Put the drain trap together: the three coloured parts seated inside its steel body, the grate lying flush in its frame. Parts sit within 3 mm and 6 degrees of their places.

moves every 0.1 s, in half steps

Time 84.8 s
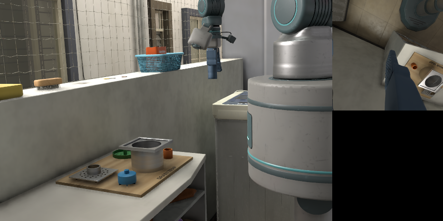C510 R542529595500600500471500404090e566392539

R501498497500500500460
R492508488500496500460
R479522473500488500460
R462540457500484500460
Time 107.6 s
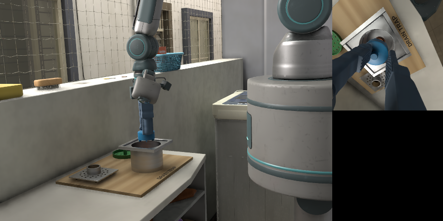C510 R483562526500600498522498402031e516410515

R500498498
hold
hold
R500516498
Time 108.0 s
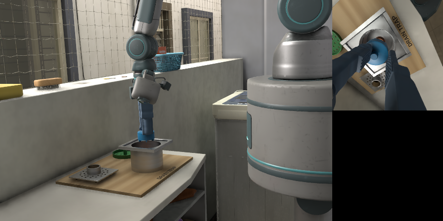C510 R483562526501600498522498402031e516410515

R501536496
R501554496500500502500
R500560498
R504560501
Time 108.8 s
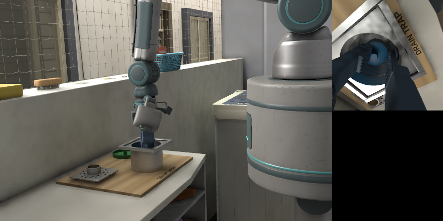C510 R483581526500600498522498402031e506425518

hold
hold
hold
R502498498500500500510
R502498498500500500504
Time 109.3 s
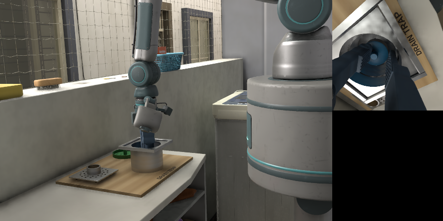C510 R483582526500600498522498402032e505426518

R502494498
R502472500
R502444502
R499418504
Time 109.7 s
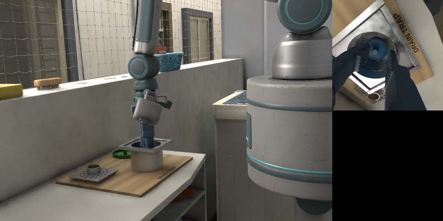C510 R483574526500600498522498402036e508421517

R493410513500500500488
R479432541498500500500
R462462572
R452488590496500497500
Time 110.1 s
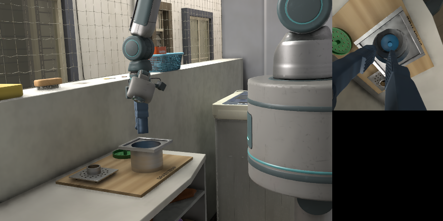C510 R477563536500600497522497402024e516413519

R450494594
R453496592498500498500
R453496593498500500500
R451500592
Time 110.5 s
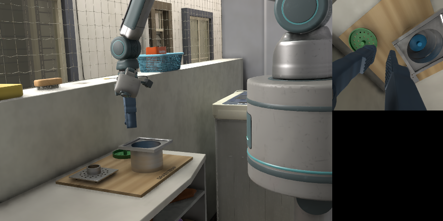C510 R468562552501600495522494403024e514420529

R453510587500500500500
R466540563
R481570537500500500500
R493580513
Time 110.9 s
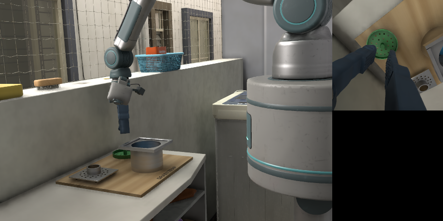C510 R461572567502600493522493403024e510432538

R500566502
R503536496
R503512496
hold
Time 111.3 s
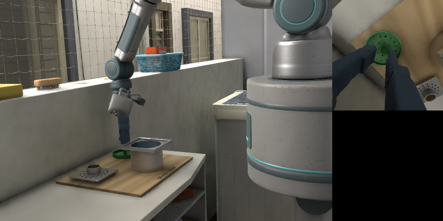C510 R461579567502600494522493403024e508439540

hold
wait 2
R501496496
R499496494
hold
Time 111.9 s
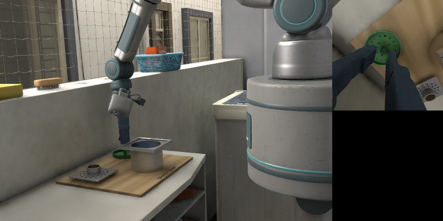C510 R460579567502600494522493403024e508439540

hold
hold
R502522500
R502546500
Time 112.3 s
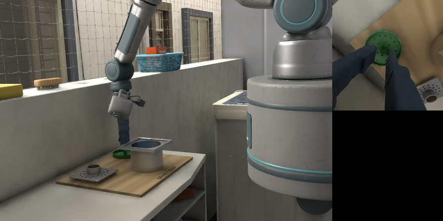C510 R460582567502600494522493403024e507440540

R502554498
R500540498
R500518498
hold
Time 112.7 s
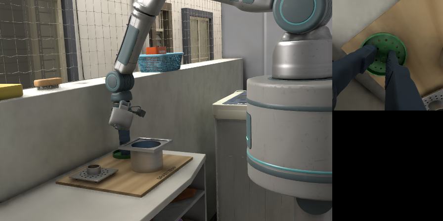C510 R460590567502600494522493403024e505448541

R502496498
R502498498502500500476
hold
hold
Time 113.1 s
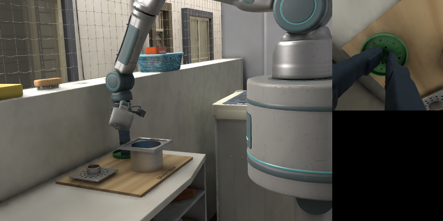C510 R460590567502600494522494403012e505448541

hold
hold
hold
R503470496
R503442494
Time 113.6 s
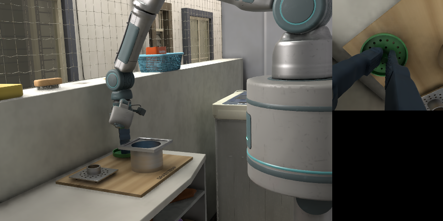C510 R460588567502600494522494403011e505446541

R507410487
R515402474498500498500
R526408452
R540430428497500495500
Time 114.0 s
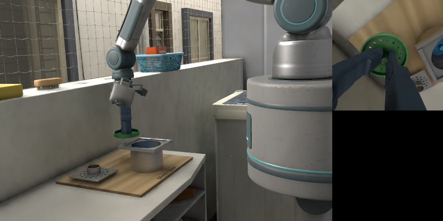C510 R464569560502600494522494403011e511430536

R552462412497500493500
R557486403497500493500
R558500399497500493500
R557500401497500493500
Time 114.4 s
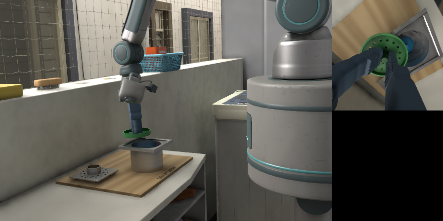C510 R475566541506600493522492403011e513420526

R550500416495498493500
R539500434
R523500464497500495500
hold
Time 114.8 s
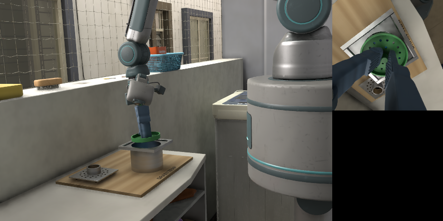C510 R482566530509599491522489403011e512417520

hold
hold
hold
hold
R500504498500500502500
